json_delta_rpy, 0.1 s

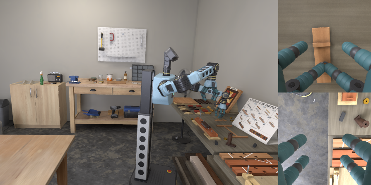R 390 -249 348, 0 0 -100, 95 30 0, 50, tips 19 -33 131, 19 33 131, -19 33 131, -19 -33 131. L 580 330 48, -15 -5 -99, -30 95 0, 48, tips 19 32 131, 19 -32 131, -19 -5 129, -19 7 129. Base. Camera 215 -1669 660, -23 95 -21, 97 24 4

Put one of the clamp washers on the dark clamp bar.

{}
